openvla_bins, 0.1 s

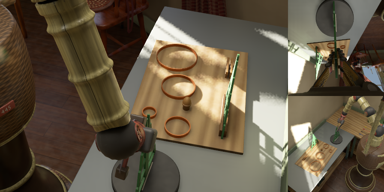R 7 100 989, 20 8 98, -95 -22 21, 5. Camera 963, 1 -72 -70

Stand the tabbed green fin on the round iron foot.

128 128 128 128 128 128 45
